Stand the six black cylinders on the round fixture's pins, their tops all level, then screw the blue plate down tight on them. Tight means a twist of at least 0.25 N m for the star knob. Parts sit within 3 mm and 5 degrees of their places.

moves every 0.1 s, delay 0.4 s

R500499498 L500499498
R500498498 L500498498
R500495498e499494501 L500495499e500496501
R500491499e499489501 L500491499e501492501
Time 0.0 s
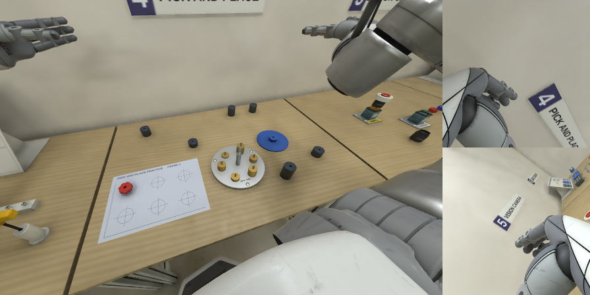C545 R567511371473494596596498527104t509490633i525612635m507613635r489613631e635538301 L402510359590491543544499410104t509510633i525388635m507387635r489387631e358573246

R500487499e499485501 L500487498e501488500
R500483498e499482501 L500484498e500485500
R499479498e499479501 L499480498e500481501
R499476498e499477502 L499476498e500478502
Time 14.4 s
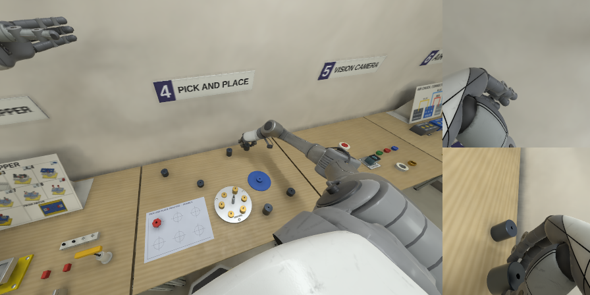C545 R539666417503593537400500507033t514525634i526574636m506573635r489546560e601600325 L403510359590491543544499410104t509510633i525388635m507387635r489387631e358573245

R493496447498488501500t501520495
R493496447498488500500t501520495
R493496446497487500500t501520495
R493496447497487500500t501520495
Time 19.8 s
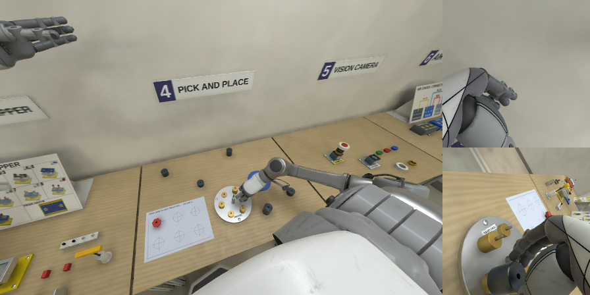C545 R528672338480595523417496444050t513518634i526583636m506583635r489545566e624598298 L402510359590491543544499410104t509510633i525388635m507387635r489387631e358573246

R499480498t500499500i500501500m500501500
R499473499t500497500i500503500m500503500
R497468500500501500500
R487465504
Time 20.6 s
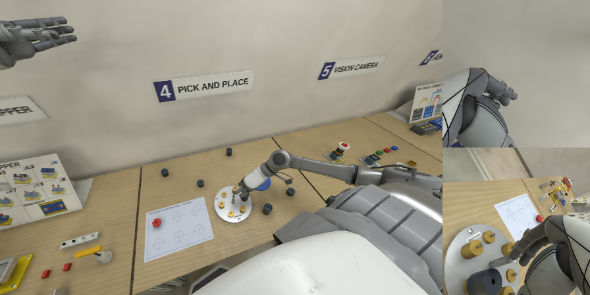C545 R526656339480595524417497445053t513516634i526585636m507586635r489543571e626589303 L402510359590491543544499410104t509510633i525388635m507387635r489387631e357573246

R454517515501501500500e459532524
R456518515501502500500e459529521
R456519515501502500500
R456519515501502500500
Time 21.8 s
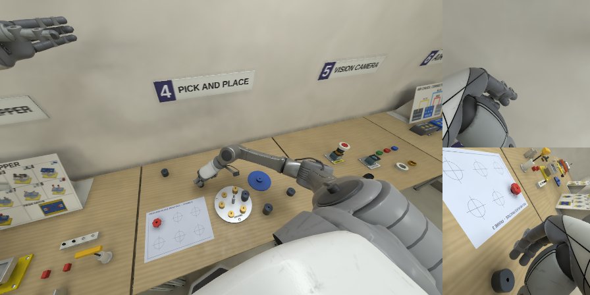C545 R475671359484595528413500450054t513516634i526586636m507586635r489543571e581614327 L403510359590491544544499410104t509510633i525388635m507387635r489387631e358573246

R498500500
hold
hold
R501504499t500502500i500498500m500498500
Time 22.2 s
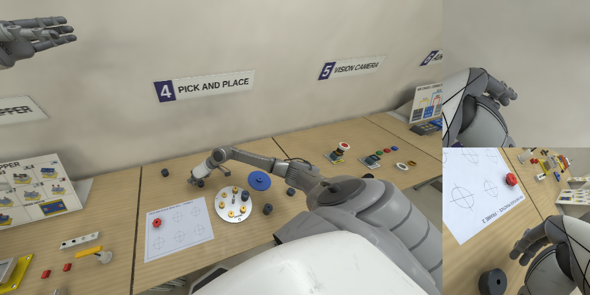C545 R468674361484594529413500451054t513516634i526586636m507586635r489543571e575616329 L403510359590491543544499410104t509510633i525388635m507387635r489387631e358573246

R501510500t500504500m500499500
R501517499t501508499i499496499m500497499r500500498
R501520499t500500501i500499500m500499500r500500501
R501517498t500498500r500500501
R501510499
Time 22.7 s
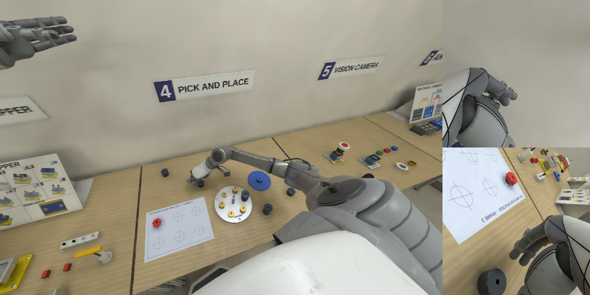C545 R468675361484594529413500451052t513517634i526585636m507585635r489543571e574617328 L403510359590491543544499410104t509510633i525388635m507387635r489387631e358573246

R501504499
hold
R500499499
hold
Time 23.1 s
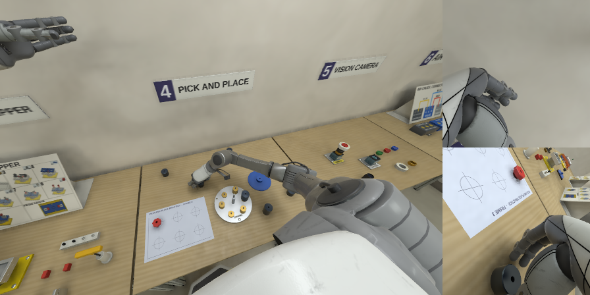C545 R468682361484594529413500451049t513519634i526583636m507584635r489543571e573620326 L403510359590491543544499410104t509510633i525388635m507387635r489387631e358573246

Rt500502500i500497499m500498500
Rt501505500i500494499m500495500
hold
Rt501504500i500496500m500495500
Rt501503500i500496500m500495500
Rt500503500m500495500
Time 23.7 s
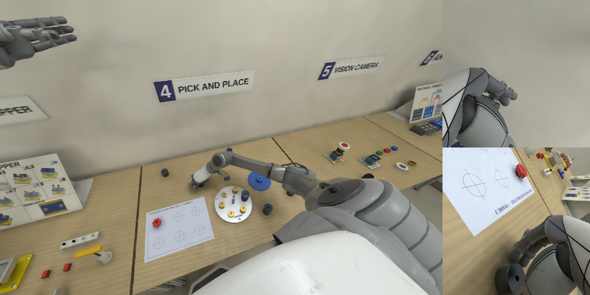C545 R468683361484594529413500451047t513519634i526581635m506583635r489543572e572620326 L403510359590491543544499410104t509510633i525388635m507387635r489387631e358573246

Rt500499500i500501500m500495500
Rt500501500i500501500m501500500
Rt501509499i499497500m500497499r500500498
R501498499t501516497i499493499m500495498r500500497
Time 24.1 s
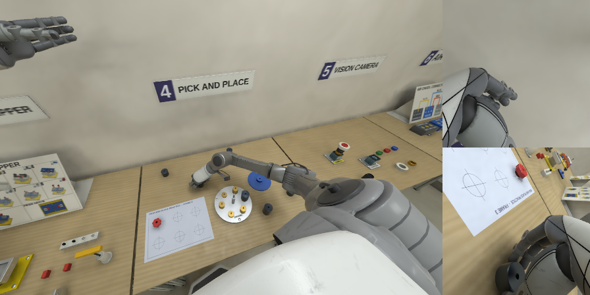C545 R468683361484594529413500451036t514523634i526576635m506576635r489543572e572620326 L403510359590491543544499410104t509510633i525388635m507387635r489387631e358573246

R500495499t501509498i499496499m500496498r500500497
R500488499t500509498i499495499m500495498r500500497
R500482499t500511498i499494499m500494498r500500497
R501478499t501512497r500500497
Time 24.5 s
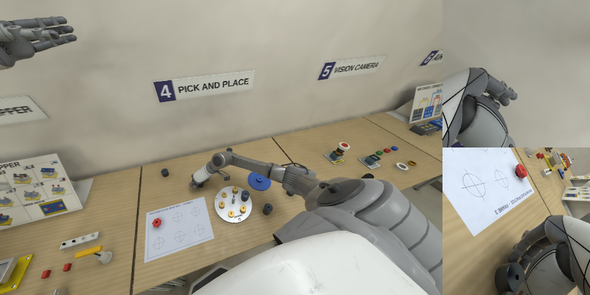C545 R468683361484594529413500451035t514525634i526576635m507575635r489543570e572620326 L403510359590491543544499410104t509510633i525388635m507387635r489387631e358573246

R500477499t501514497i500493499m500493498r500501497
R500480499t501514497r500501497
R500485500t501513497r500501497
R500492500t501513497r500501497
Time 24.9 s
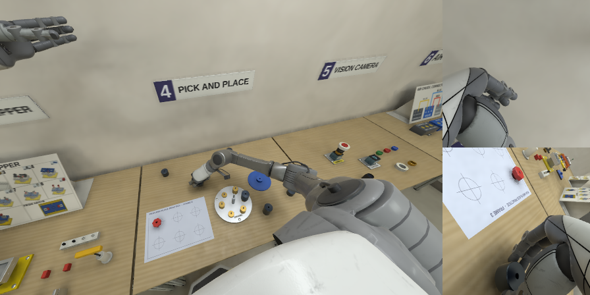C545 R468678361484594529413500451034t514525634i525575635m507575635r489543566e574617328 L403510359590491543544499410104t509510633i525388635m507387635r489387631e358573246

Rt501513497
R501499499t501513497r500501498
Rt501513497r500502499
Rt501513497
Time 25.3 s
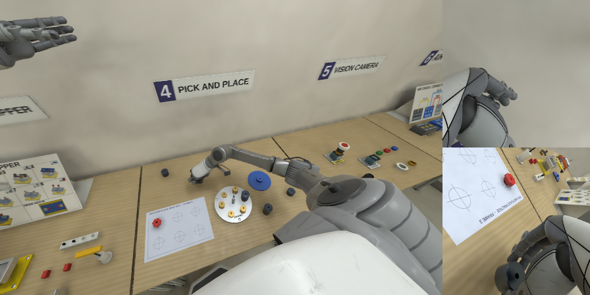C545 R468671361484594529413500451033t514526634i526575635m507575635r489545562e575615330 L403510359590491543544499410104t509510633i525388635m507387635r489387631e358573246

Rt501513497
R504498498t501513497
R510497496500501500500t501513497
R520495494499503500500t501513497
R530493492499505500500t501513497
R539492489499506500500t501513497i499493498
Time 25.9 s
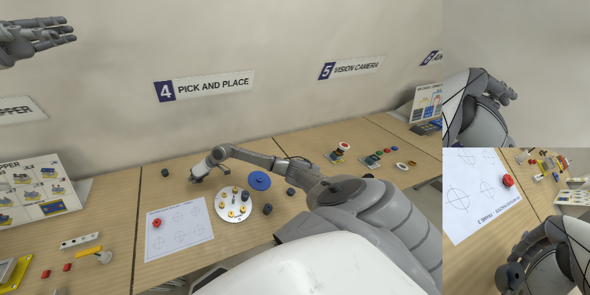C545 R469671361484594529413500451033t514526634i526575635m507575635r489547560e576615329 L403510359590491543544499410104t509510633i525388635m507387635r489387631e358573246

R546491487499507500500t501515497i499492498m499492498
R551489486499507500500t501517496i498491498m499491497
R553489485498508499500t502519496i498490498m499490497
R550490486498508499500t502519495
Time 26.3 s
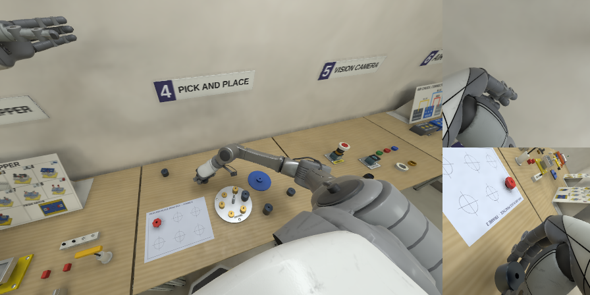C545 R480668358486595529410500457033t514526634i526575635m507575635r489547560e587612326 L403510359590491543544499410104t509510633i525388635m507387635r489387631e358573245

R545493487498507500500t502519495
R538495489499505500500t501519495
R531499491499504499500t501519495
R522502494499503499500t501519495
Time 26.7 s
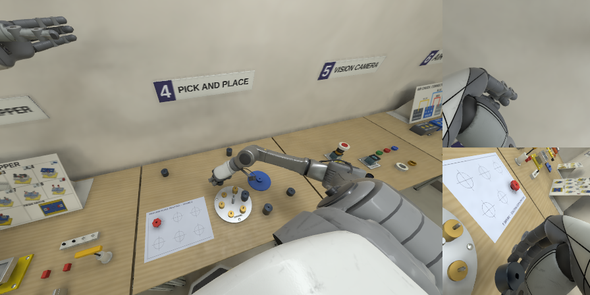C545 R501664353489595529406499467033t514526634i525575635m506574635r489547560e607604316 L403510359590491543544499410104t509510633i525388635m507387635r489387631e358573246

R513505496500503500500t501519495
R506505497500502500500t501519495
Rt501519495
Rt501519495m500491497
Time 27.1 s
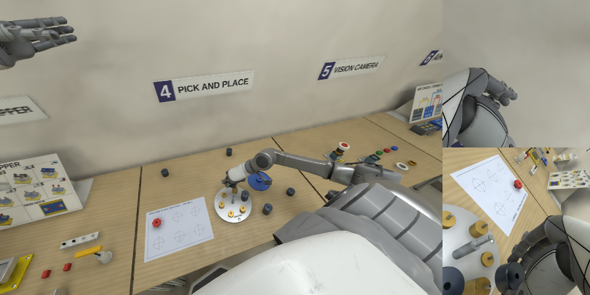C545 R515664349491596528404499473033t514526634i525575635m506574635r489547560e618598309 L402510359590491543544499410104t509510633i525388635m507387635r489387631e358573246

R500499499t501519495
Rt501519495
R500501498500500499500t501519495
R500503498501500499500t501519495
R500504499501500499500t501519495
R500503499t501519495
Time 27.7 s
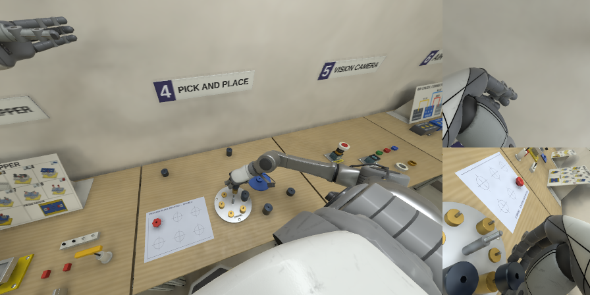C545 R516665349492596528403499475033t514526634i525575635m506574635r489547560e619598307 L403510359590491543544499410104t509510633i525388635m507387635r489387631e358573246

R500503498t501519495
R500505498t500519495
R500507499t500519495
R500508499t500519495
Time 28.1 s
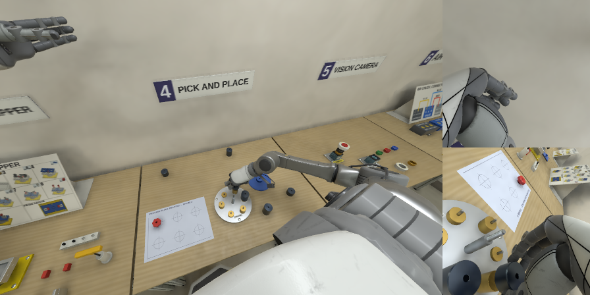C545 R517667349493596528403500475033t514526634i525575635m506574635r489547560e618599307 L403510359590491543544499410104t509510633i525388635m507387635r489387631e358573246

R500507499t500519495
R500504498t500519495
R500501499t500519495
R500500499t500519495
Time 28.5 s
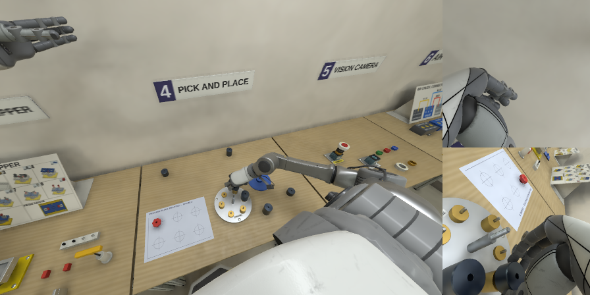C545 R516669349493596528403500475033t514526634i525575635m506574635r489547560e617600307 L403510359590491543544499410104t509510633i525388635m507387635r489387631e358573246

Rt500519495
Rt500519495
Rt500519495
Rt500510498i500495499m500495499
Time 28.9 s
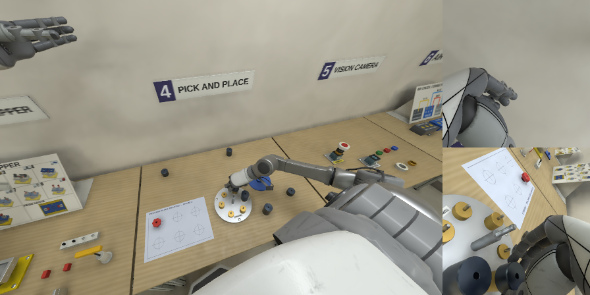C545 R516671349493596528403500475033t514526634i525575635m506574635r489547560e617601306 L403510359590491543544499410104t509510633i525388635m507387635r489387631e358573246

Rt500499500i500499500m500499500
Ri500501500m500501500
hold
Rt500500499i500501500m500501500
Rt500499500i500501500m500501500
Rt499496500i500506500m500506500
Rt499495501i500507500m500507500r500498505
